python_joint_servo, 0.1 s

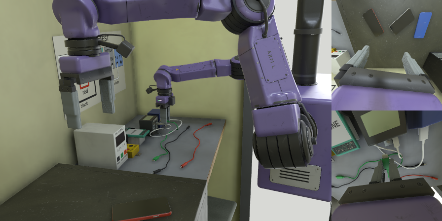R joints 105 39 68 67 74 99 -8, 626 -288 81, 2 0 -100, 5 -100 0, 18. L joints 165 -15 -42 91 54 -106 -8, 424 406 339, 0 0 -100, 0 100 0, 94. Torso joints 735. Base. Camera 22 838 512, 45 -85 -29, -89 -46 -5
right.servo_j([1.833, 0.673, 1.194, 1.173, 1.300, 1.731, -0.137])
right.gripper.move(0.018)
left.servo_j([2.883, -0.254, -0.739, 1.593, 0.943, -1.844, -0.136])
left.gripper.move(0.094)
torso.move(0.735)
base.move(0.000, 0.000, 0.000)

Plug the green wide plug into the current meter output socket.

right.servo_j([1.808, 0.676, 1.192, 1.186, 1.306, 1.692, -0.230])
right.gripper.move(0.000)
left.servo_j([2.884, -0.255, -0.740, 1.595, 0.943, -1.844, -0.137])
